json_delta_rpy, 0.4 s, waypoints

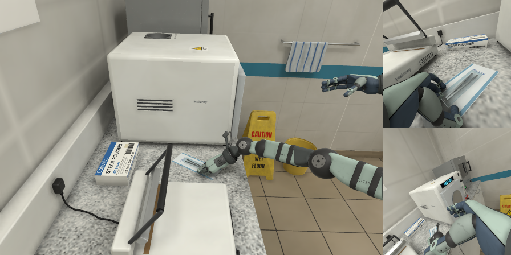R 432 17 397, 49 81 -32, 85 -53 -6, 81, tips 13 -10 103, 18 89 104, 3 90 105, -11 90 102. L 754 239 0, 59 -3 -81, -6 -100 -1, 28, tips 14 -11 90, 13 -68 91, 5 -36 63, -8 -34 56. Camera 216 860 690, 61 -61 -51, -70 -72 3

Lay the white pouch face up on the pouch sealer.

{"right": {"position": {"x": 1.4, "y": 0.1, "z": -0.4}}, "left": {"position": {"x": 0.0, "y": 0.1, "z": -5.2}, "rotation": {"roll": -0.1, "pitch": 0.3, "yaw": 0.0}, "grip": 0.33, "thumb": {"thumb_x": -1.1, "thumb_y": -2.0, "thumb_z": 0.0}, "index": {"index_x": -0.4, "index_y": 2.1, "index_z": -0.2}, "middle": {"middle_x": 0.7, "middle_y": 0.0, "middle_z": 0.1}, "ring": {"ring_x": 0.7, "ring_y": 0.0, "ring_z": 0.1}}}
